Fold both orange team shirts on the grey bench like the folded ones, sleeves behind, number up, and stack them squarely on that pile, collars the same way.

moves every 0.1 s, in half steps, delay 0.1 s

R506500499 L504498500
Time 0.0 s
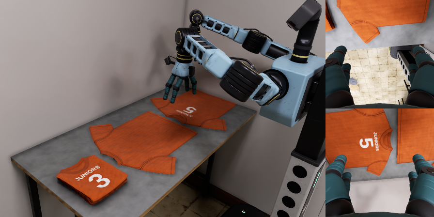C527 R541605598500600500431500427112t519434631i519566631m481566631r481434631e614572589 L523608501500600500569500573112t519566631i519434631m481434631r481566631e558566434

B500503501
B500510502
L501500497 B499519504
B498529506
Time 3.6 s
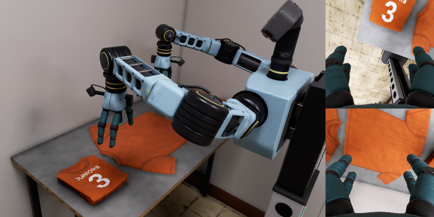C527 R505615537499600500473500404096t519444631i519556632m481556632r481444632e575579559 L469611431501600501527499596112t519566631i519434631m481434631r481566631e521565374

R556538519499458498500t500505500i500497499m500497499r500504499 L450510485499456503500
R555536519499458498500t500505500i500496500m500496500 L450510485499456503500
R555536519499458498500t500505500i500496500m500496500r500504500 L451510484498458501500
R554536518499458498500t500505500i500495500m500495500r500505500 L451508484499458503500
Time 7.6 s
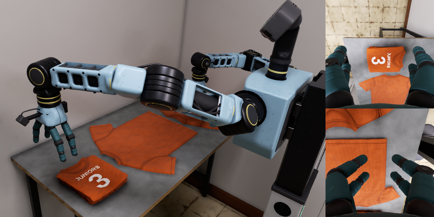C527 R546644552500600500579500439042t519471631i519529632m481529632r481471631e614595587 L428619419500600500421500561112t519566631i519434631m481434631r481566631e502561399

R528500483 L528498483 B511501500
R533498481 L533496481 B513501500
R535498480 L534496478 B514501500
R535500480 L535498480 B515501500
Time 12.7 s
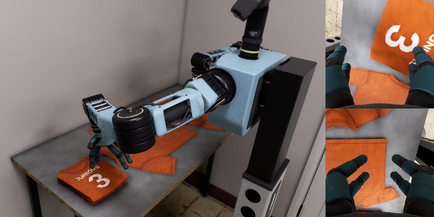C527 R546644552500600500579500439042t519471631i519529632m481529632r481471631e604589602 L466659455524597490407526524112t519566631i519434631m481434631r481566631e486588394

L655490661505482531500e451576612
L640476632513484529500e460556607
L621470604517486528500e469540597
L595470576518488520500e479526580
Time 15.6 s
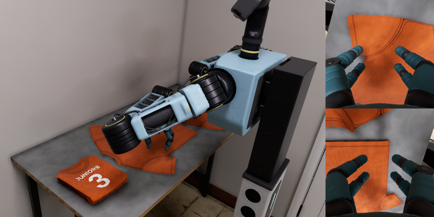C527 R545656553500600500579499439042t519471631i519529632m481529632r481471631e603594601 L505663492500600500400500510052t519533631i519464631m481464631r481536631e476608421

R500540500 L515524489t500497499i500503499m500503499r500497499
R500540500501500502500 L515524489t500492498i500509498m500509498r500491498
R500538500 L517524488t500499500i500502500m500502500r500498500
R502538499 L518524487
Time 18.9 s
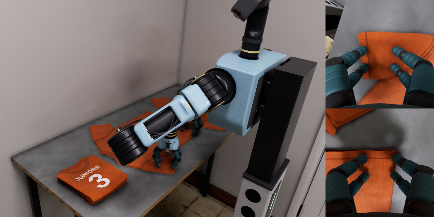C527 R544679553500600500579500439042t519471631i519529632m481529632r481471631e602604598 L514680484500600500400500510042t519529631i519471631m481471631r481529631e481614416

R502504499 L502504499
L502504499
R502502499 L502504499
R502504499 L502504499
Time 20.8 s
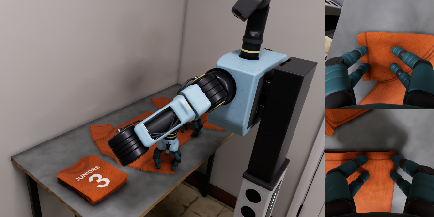C527 R544681553499600500579501439040t519472631i519528631m481528631r481472631e602605598 L515681484500600500400500510040t519528631i519472631m481472631r481528631e481614417

R498502501t500524491i500465484m500465484r500535484 L497502499t500481494i500528489m500528489r500472489
R498502501t500521492i500470485m500470485r500530485 L496500500t500484495i500522491m500523491r500477491
R498500501t500511497i500487494m500486494r500515494 Lt500494500i500508499m500509498r500491498
R497500503t500507499i500492497m500489496r500511496 L497502499t500497501i500504500m500506499r500494499
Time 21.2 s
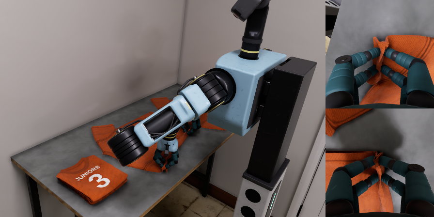C527 R544682553500600500579500439001t519489626i519506624m481508625r481492625e602605598 L514681484500600500400500510000t519511626i519494624m481492626r481508626e481614416

R497502503t500496503i500505504m500502503r500498503 L497504499t500501502i500497503m500500502r500500502
R497504503t500490505i500515507m500512506r500487506 L496506500t500506502i500490504m500492503r500508503
R496504502t500491505i500515507r500487506 L496504500t500505503i500490505m500492504r500508504
R496504502t500496503i500504503m500503502r500496503 L496502500t500506503i500490504m500492503r500509503
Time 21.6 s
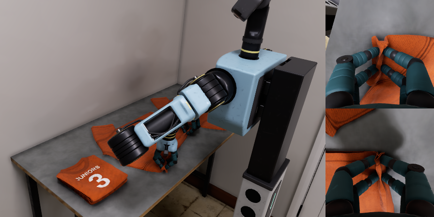C527 R543682554500600500579500439006t519488628i519510628m481511628r481490628e602605598 L513681484500600500400500510004t519512628i519492628m481490628r481509628e481614416

R497506503t500503500i500492498m500493498r500506499 L496504500t500505503m500494503r500506503
R497506503t500510496i500482493m500482493r500517493 L494506501t500499500i500502500m500503500r500497500
R497504503t500514494i500477489m500477489r500522489 Lt500492497i500514495m500514495r500486495
R498502501t500517492i500475486m500475486r500525486 L496504500t500483493i500526487m500526487r500474487
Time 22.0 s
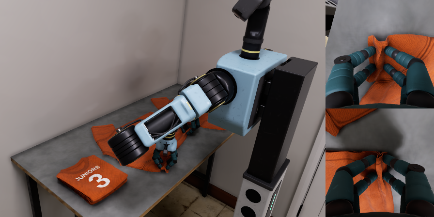C527 R543681554499600500579501439005t519488629i519510629m481510629r481490629e601604598 L513681484500600500400500510013t519515631i519486630m481485630r481515630e481614416

R498502501t500514494i500479488m500477487r500523487 L497502499t500479489i500531481m500531481r500469481
R498502501t500520489i500470479m500468478r500532478 L497500499t500478488i500531478m500532477r500468477
R496502502t500521488i500469477m500467476r500533476 L497502499r500468477
Rt500522487i500468476m500466475r500534475 L496504500t500477487i500533476m500534475r500466475
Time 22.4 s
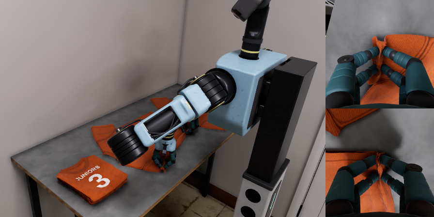C527 R542682554500600500579500439000t518491628i519507628m481508628r481492628e601605598 L512681485500600500400500510000t519510629i519493628m481492628r481508628e481614416

R496502502 L495504498t500477486i500533475
Lm500534474
Ri500467476 L497502499
R498504501
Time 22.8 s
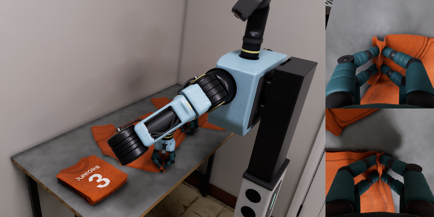C527 R542682555500600500579500439000t518491628i519507628m481508628r481492628e601605598 L511681485500600500400500510000t518510629i519493628m481492628r481508628e481613416

L499504498
hold
R501502502
hold
hold
R500502500
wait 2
R500500500 L500500500
R500498500499500498500 L498494501500504500500
R498492501498500496500 L495484502499508498500
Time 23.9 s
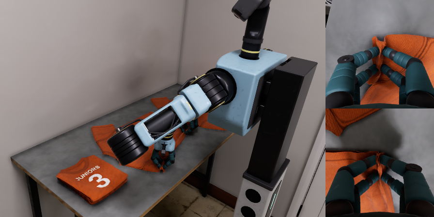C527 R541682555500600500579500439000t518491628i519506628m481508628r481492628e601605598 L511681485500600500400500510000t518510629i519493628m481492628r481508628e481613416

R498486501498500495500 L492472506498512496500
R499480503495500494500 L491462509498516496500
R499476503494498492500 L488456512497520497500
R499476503493498490500 L484456514496522495500
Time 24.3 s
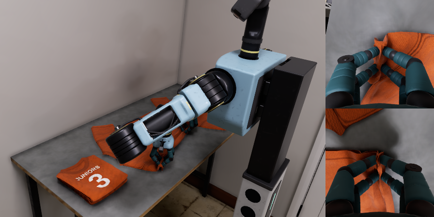C527 R541680555502600499579498439000t518491628i519506628m481508628r481492628e600604598 L510678486502600499401502515000t519510629i519493628m481492628r481508628e480612416

R497478503493500490500 L479460516495522494500
R495480504493500490500 L478464519494524492500
R494482507491500491500 L474468520492524492500
R492484506491500491500 L471470524492526492500
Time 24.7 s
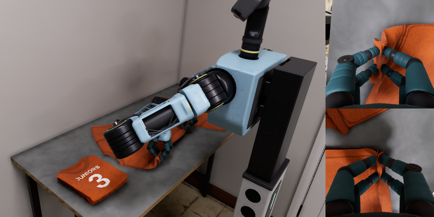C527 R540676556507600495579491440000t518491628i519506628m481508628r481492628e599603598 L507671488504600496404505527000t519510629i519493628m481492628r481508628e478610419

R492484508491500489500 L469472525491526491500
R491486509492500488500m500465474 L467474528491526491500
R490488507492500488500 L467476528491528491500
R488488508493500490500 L465482529491528491500
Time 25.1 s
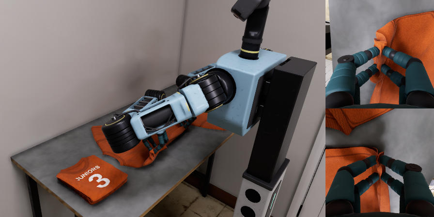C527 R539674557513599490578483440000t518491628i519506628m481509629r481492628e597602598 L502667492508599491409511540000t519510629i519493628m481492628r481508628e475608424

R488490508491500491500 L465484529490528491500
R490492507491500491500 L464490527490526493500
R491496509491500491500 L466494526492526492500
R491500509491500491500 L466498526492526492500
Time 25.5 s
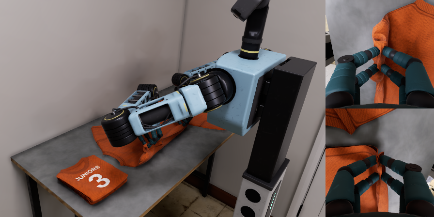C527 R537672558519597486577476441000t518491628i519506628m481508629r481492628e594602598 L496664496512598484417518552000t519510628i519493628m481492628r481508628e474608430

R489500509491500491500 L468502527493526490500
R490502507492500488500 L466506526493526490500
R491502509492500488500 L466508526493526490500
R488504508492500488500 L466510526493526490500
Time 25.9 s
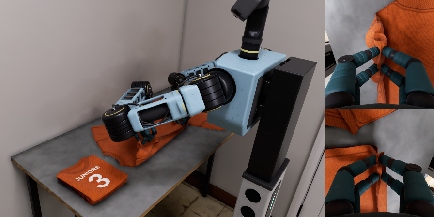C527 R535672560525595481576469442000t518491628i519506628m481508629r481492628e591602597 L490665501514597478426525563000t519510628i519493628m481492628r481508628e473608437

R488504508491500491500 L466512526491526491500
R489504509491500491500i500467475 L468514527493528490500
R491506509491500491500 L469516525493528490500
R491506509493500490500 L469518525493526490500
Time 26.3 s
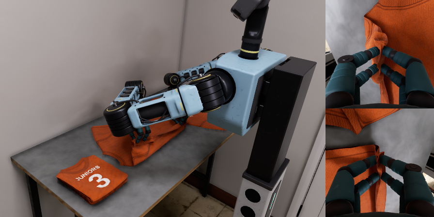C527 R533673561530592477574462444000t518491628i519506628m481509629r481492628e588603596 L484667505516594471438532571000t519510628i519493628m481492629r481508628e473608444

R490508507493500490500 L469518525492526492500
R490510507493500490500 L471524524491524491500
R490512507492500488500 L473528523491524491500
R492514508492500488500 L474532520493522490500
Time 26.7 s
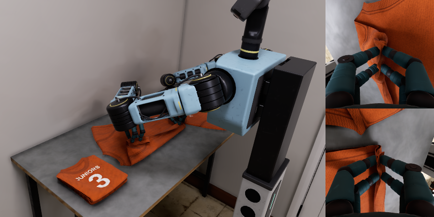C527 R532674562536589473571455446000t518491628i519506628m481509629r481492628e584604594 L479670509517592465451539578000t519510628i519493628m481492629r481508628e474608453

R492516506493500490500 L478534519494520492500
R494514505494500492500 L482532513495516494500
R495512504496500495500 L487524510496514495500
R497508503497500497500 L492516506
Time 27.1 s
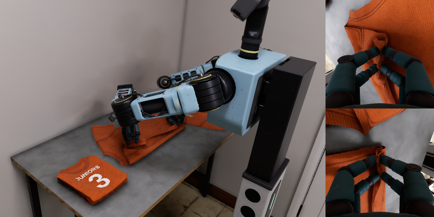C527 R530677564541586469568449448000t518491628i519506628m481509629r481492628e580606591 L475675512518589459462545581000t519510628i519493628m481492629r481508628e477609461

R500504500
hold
hold
hold
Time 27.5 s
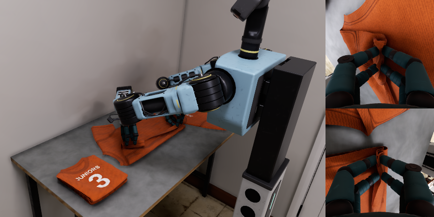C527 R530678564542585468567447449000t518491628i519506628m481509629r481492628e579607591 L474677513517589457466546582000t519510628i519493628m481492629r481508628e478609463

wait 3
R500498500i500468476m500466475r500533476 L500498500t499478487i500532476m500534475r500467476
Rt500519490i500472480m500469479r500530480 Lt499481490i500529480m500530480r500470480
R498496501t500514493i500478486m500475485r500524486 L499498503t499485493i500524486m500525486r500476486
R498496501t500512495i500480489m500478488r500521489 L501496502t499487494i500521488m500522488r500478488
R498494501t500508497i500486493m500484492r500515493 L502496504t500491496i500515492m500516492r500485492
Rt500499501i500501500m500498499r500501500 L501496502t500501500i500500499m500502499r500499499
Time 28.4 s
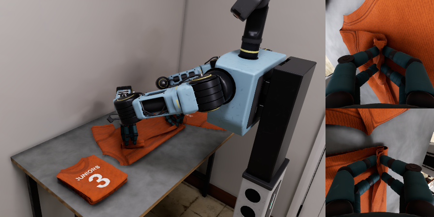C527 R529677564542585468567447449000t518491628i519507628m481509629r481492629e579606590 L474677514517589457466546582000t519510629i519493628m481492629r481508629e478609464

R498496501t500492502i500510502m500508502r500491502 L499496503t500507502i500490502m500491502r500509502
R499496503t500489502i500514502m500511502r500487502 L499496503499502498500t499510502i500486503m500487502r500513502
R499496503t500489502i500515502m500514502r500485502 Lt499511502i500485503m500485502r500514502
R498494501i500509501m500509501r500491501 L501496502t500507501m500491501r500509501
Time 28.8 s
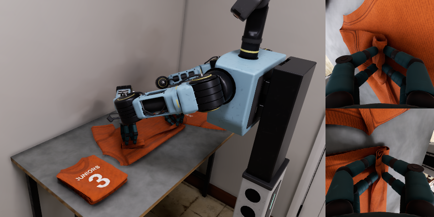C527 R529677565542585468567447449013t518485630i519513630m481514630r481487630e578606590 L474677514518589457466546582012t519515630i519487630m481487630r481514630e478609465

Rt500496500i500505500m500506500r500495500 L501496502t500504500m500495500r500505500
R498496501t500496500i500505500m500505500r500495500 L499496503t500504500i500495500m500496500r500505500
R498496501 L499496503
R498496501t500497500 L499496503t500503500i500497500m500497500
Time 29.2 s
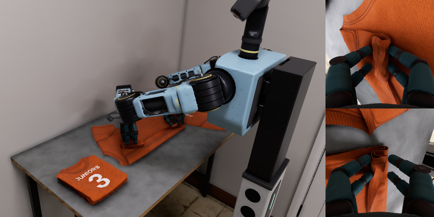C527 R529676565542585468567447449030t518477631i519523631m481523631r481477631e578606590 L473676515518588457467547582029t518523631i519477631m481477631r481523631e478609466

R495496504 L499496507501500502500
R492496506501500502500t500498500i500502500m500502500r500498500 L497498512503500501500t500502500i500498500m500498500r500502500
R485496511503500503500r500499500 L494496520503500503500
R479494516504500505500t500498500i500502500m500502500r500498500 L492494526505500502500t500502500i500497500m500498500r500502500
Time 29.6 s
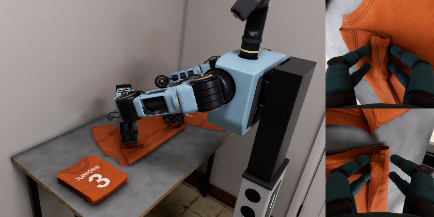C527 R528676566542585468568447449036t518474631i519526631m481526631r481474631e577606590 L473676516518589457467546582035t518526631i519474631m481474631r481526631e479608467

R474492520504500505500 L490492531506500504500i500498500m500498500
R472490521505500506500t500498500i500502500m500502500r500498500 L489490534509500505500t500502500i500498500m500498500r500502500
R472486521506500508500 L487486530509500505500m500498500
R474484520507500510500 L489484525511500506500
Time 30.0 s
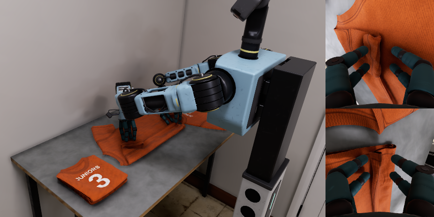C527 R524675569540586470569450448039t518472631i519528631m481528631r481472631e575605589 L471675521516590460466544583039t518528631i519472631m481472631r481528631e480607471

R477480517511500515500r500499500 L489480516516502506500
R482478513515500519500 L491478510521502508500
R483474512520500524500 L494474505524502509500
R485470511520502526500 L495470504526502510500
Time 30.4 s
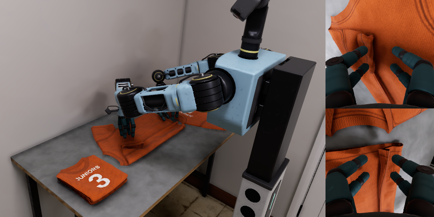C527 R519673572534590474572457445041t518471631i519529631m481529631r481471631e575603590 L469672525513593467465536587041t518529631i519472631m481471631r481529631e479606470

R487464510521502528500 L495466502526502510500
R489460509521500528500 L496462502526502510500
R488456508521500528500 L496458502526502510500
R492454506519500527500 L498454501526502510500
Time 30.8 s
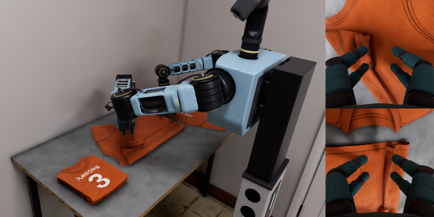C527 R517668574520597485577475441041t518471631i519529631m481529631r481471631e580599594 L468668526507598480464521591041t518529631i519471631m481471631r481529631e475604461

R494454505518500525500 L497456499526502508500
R497458503516500521500 L499458498523502507500
R498464501514500518500 L501464497518502505500
R500472500510500513500 L502472499512502503500
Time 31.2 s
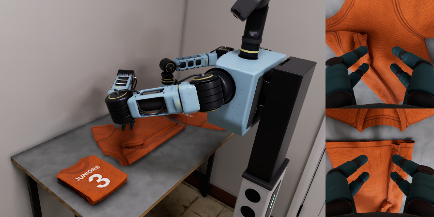C527 R515661576506600495579493439041t518471631i519529631m481529631r481471631e585595597 L467661527502600494465506593041t518529631i519471631m481471631r481529631e472602453

R500482500
L502490499
hold
hold
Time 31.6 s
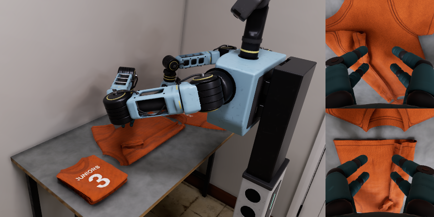C527 R514657576500600500579500439041t518471631i519529631m481529631r481471631e587594598 L467657527500600500466500594041t518529631i519471631m481471631r481529631e471601450

hold
hold
R505500496 L505500496 B502500500
R509500491 L509500491 B504500500
R514500487 L514500487 B507500500
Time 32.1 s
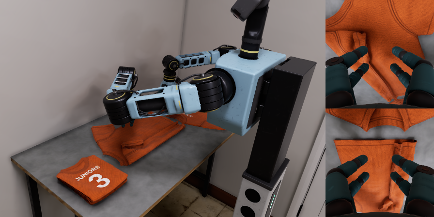C527 R514657576500600500579500439041t518471631i519529631m481529631r481471631e587594598 L467657527500600500466500594041t518529631i519471631m481471631r481529631e471601450

R519500485 L519500483 B510500500
R524498480 L524500480 B513499500
R527500477 L527500477 B514499500
R531500475 L531500475 B514499500
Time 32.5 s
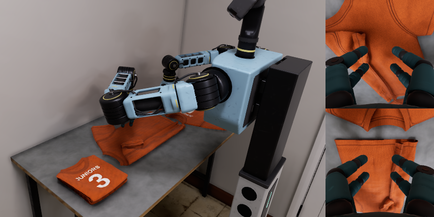C527 R514657576500600500579500439041t518471631i519529631m481529631r481471631e586594601 L467657527500600500466500594041t518529631i519471631m481471631r481529631e468602451

R532498473 L532498473500500500500 B514500499
R532498473e513492505 L530498474 B514500499
R526498475e511494504 L526498475 B512500500
R522500481 L521500479 B510499500
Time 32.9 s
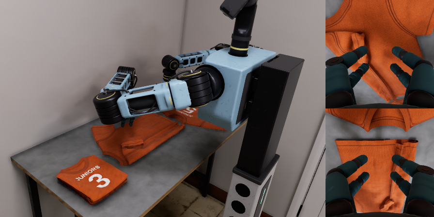C527 R514657576500600500579500439041t518471631i519529631m481529631r481471631e584594606 L466657527500600500466500594041t518529631i519471631m481471631r481529631e463602451

R519498485 L519498483 B507500500
R515498489 L515498489 B504500500
L510498493
hold
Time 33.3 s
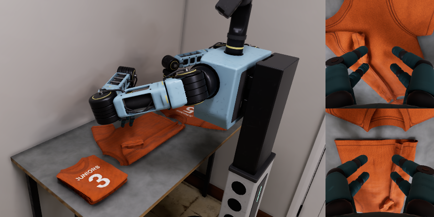C527 R514657576500600500579500439041t518471631i519529631m481529631r481471631e583593609 L467657527500600500466500594041t518529631i519471631m481471631r481529631e460602450

hold
R502500499
hold
hold
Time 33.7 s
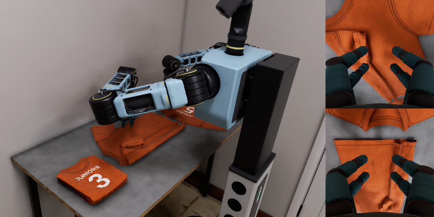C527 R515657576500600500579500439041t518471631i519529631m481529631r481471631e583593609 L467657526500600500466500594041t518529631i519471631m481471631r481529631e460602450

hold
R506500495501500502500 L506500493503500501500
R510502493504500505500 L512502488505500502500
R517506488506500508500 L520506480509500505500
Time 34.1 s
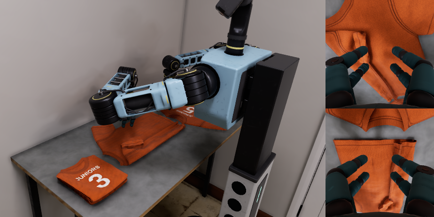C527 R515657575500600500579500439041t518471631i519529631m481529631r481471631e583593609 L467657526500600500466500594041t518529631i519471631m481471631r481529631e460602450

R522510486509500511500 L525508473513500505500
R527514481510500513500 L529512467516500506500
R530518478512500517500 L530516465518500507500
R530520478513500518500 L529522463519500509500
